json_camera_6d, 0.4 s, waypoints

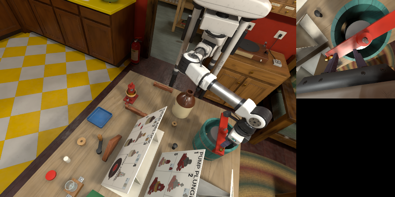R 380 209 695, -11 63 77, 71 -49 51, 47. Base. Camera 1613, 11 -63 -77
{"arm": {"position": [0.380, 0.209, 0.695], "rotation": [-0.699, -0.602, 0.387, 0.706, -0.495, 0.507], "gripper": 0.047}, "base": [0.000, 0.000, 0.000]}

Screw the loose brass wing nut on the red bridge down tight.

{"arm": {"position": [0.385, 0.234, 0.676], "rotation": [-0.772, -0.544, 0.328, 0.625, -0.559, 0.545], "gripper": 0.047}, "base": [0.000, 0.000, 0.000]}
